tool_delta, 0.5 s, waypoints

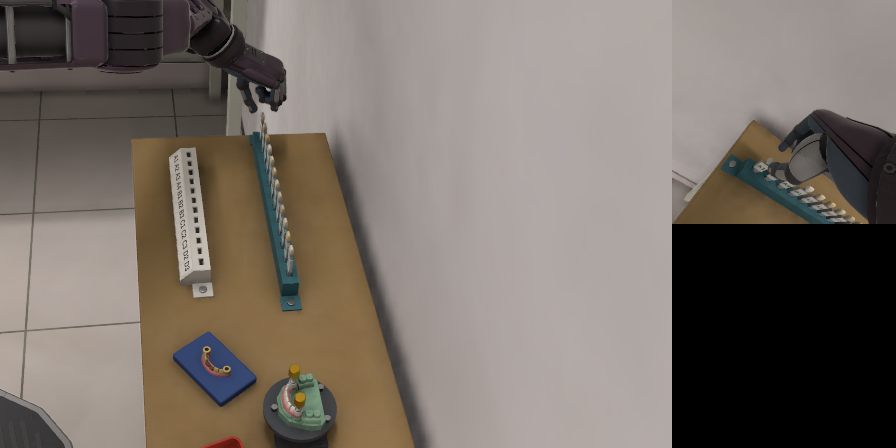R -14 813 1068, 10 100 1, 99 -10 14, 10, tips 13 24 105, 13 55 105, 5 37 63, -8 34 55, -17 33 50. Base. Camera 908, 8 70 71, 99 -12 0

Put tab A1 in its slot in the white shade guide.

R500497536499500499500t500500500i500501500m501500500r500500500l500500501 B500500500
